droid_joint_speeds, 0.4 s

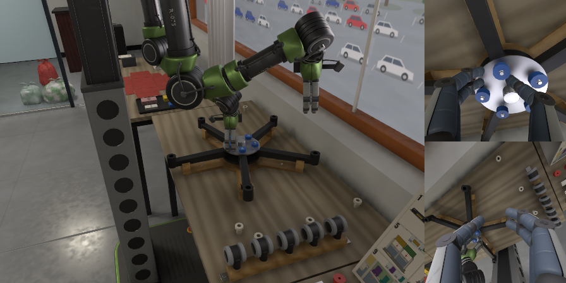R joints 24 -3 122 44 -104 111, 448 -298 361, 11 1 -99, -50 -87 -6, 36, tips 0 -27 146, 12 26 147, -12 26 147. L joints -56 -1 77 -34 -94 -58, 313 -17 95, 1 -3 -100, 46 89 -2, 36, tips 0 27 145, 12 -27 146, -12 -27 146. Torso joints 797. Base. Camera -85 -1026 740, 26 83 -50, 95 -32 -3

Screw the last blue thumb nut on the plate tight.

[0.00, 0.00, -0.01, 0.00, 0.00, 0.00, 0.71, 0.000, 0.000, 0.000, 0.000, 0.000, 0.000, 0.000, 0.000, 0.000, 0.00, -0.06, 0.06, 0.00, -0.01, -0.01, 0.71, 0.000, 0.000, 0.000, 0.000, 0.000, 0.000, 0.000, 0.000, 0.000, 0.000, 0.000, 0.000, 0.000]
